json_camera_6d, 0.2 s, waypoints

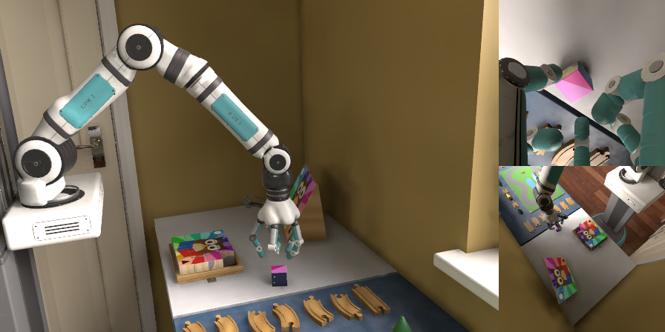R 80 222 1218, 6 96 28, 100 -6 -1, 50, tips 0 -46 147, 26 -8 108, 16 21 147, -15 22 146, -25 -8 108. Base. Camera 631, -6 -96 -27
{"arm": {"position": [0.080, 0.222, 1.218], "rotation": [-0.006, -0.278, 0.961, 0.998, -0.055, -0.010], "gripper": 0.050, "thumb": [0.000, -0.046, 0.147], "index": [0.026, -0.008, 0.108], "middle": [0.016, 0.021, 0.147], "ring": [-0.015, 0.022, 0.146], "little": [-0.025, -0.008, 0.108]}, "base": [0.000, 0.000, 0.000]}

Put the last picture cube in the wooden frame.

{"arm": {"position": [0.089, 0.228, 1.212], "rotation": [0.029, -0.268, 0.963, 0.998, -0.047, -0.044], "gripper": 0.050, "thumb": [0.000, -0.046, 0.147], "index": [0.026, -0.008, 0.108], "middle": [0.015, 0.021, 0.147], "ring": [-0.015, 0.021, 0.146], "little": [-0.025, -0.008, 0.108]}, "base": [0.000, 0.000, 0.000]}
